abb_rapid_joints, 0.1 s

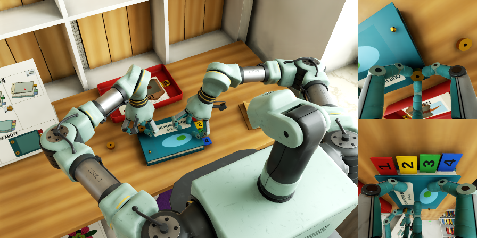R joints 74 35 -81 112 -124 84 88, 461 -46 40, 6 40 -91, -80 56 19, 45, tips 0 -31 133, 27 15 132, -26 15 133. L joints 82 24 -87 91 -133 110 119, 523 91 39, 0 0 -100, 4 100 0, 21, tips 0 19 131, 16 -9 131, -16 -9 131. Torso joints 279. Base. Camera -170 299 977, 56 -28 -78, -45 -89 0
T_ROB_R: MoveAbsJ [73.9,35.0,-80.7,112.4,-124.4,84.2,88.2], vmax, fine, tool0;
T_ROB_R: g_MoveTo 45.3;
T_ROB_R: Set_thumb [0.0,-30.5,133.2];
T_ROB_R: Set_index [26.9,15.3,132.4];
T_ROB_R: Set_middle [-26.4,15.2,132.8];
T_ROB_L: MoveAbsJ [82.4,23.5,-86.8,91.0,-132.8,110.1,119.3], vmax, fine, tool0;
T_ROB_L: g_MoveTo 21.0;
T_ROB_L: Set_thumb [0.0,18.6,130.9];
T_ROB_L: Set_index [15.6,-9.5,130.8];
T_ROB_L: Set_middle [-16.4,-8.6,131.0];
Set_torso [278.9];
Set_base [0.0,0.0,0.0];

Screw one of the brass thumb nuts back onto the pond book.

T_ROB_R: MoveAbsJ [73.3,35.1,-80.7,112.2,-124.4,83.8,88.2], vmax, fine, tool0;
T_ROB_R: g_MoveTo 49.3;
T_ROB_R: Set_thumb [0.0,-33.5,135.1];
T_ROB_R: Set_index [30.0,16.1,134.4];
T_ROB_R: Set_middle [-26.4,15.3,132.9];
T_ROB_L: MoveAbsJ [85.7,23.9,-91.7,91.5,-127.2,104.3,88.3], vmax, fine, tool0;
T_ROB_L: g_MoveTo 6.3;
T_ROB_L: Set_thumb [0.0,6.6,122.9];
T_ROB_L: Set_index [-0.3,0.5,117.8];
T_ROB_L: Set_middle [0.6,0.4,117.0];
